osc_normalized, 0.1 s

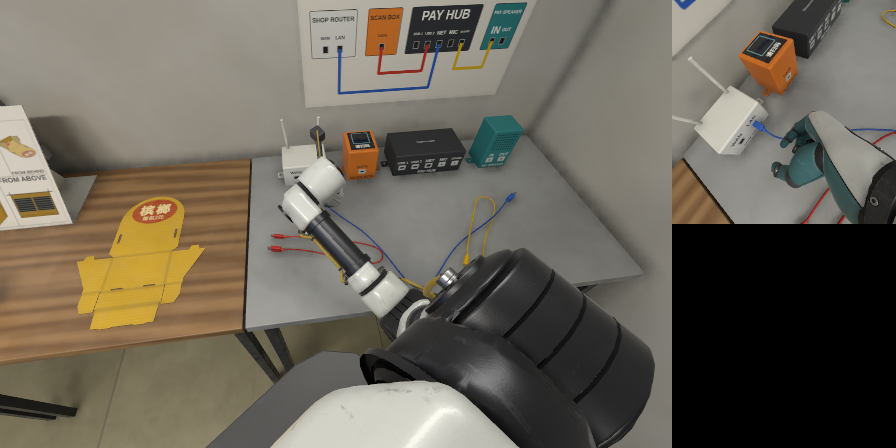R 504 -389 85, 72 17 -68, -21 -87 -44, 14, tips 15 27 124, 15 67 125, 6 44 74, -10 40 66, -21 39 59. Base. Head -43 52. Camera 54 -55 662, 44 -42 -79, -68 -74 1

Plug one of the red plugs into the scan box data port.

[-0.019, 0.059, 0.012, -0.048, 0.005, 0.176, 0.72, 0.000, 0.000, 0.000, 0.000, 0.000, 0.000, 0.000, 0.000, 0.000, 0.000, 0.000, 0.000, 0.000, 0.000, 0.000, 0.000, 0.000, 0.000, 0.000, 0.000]
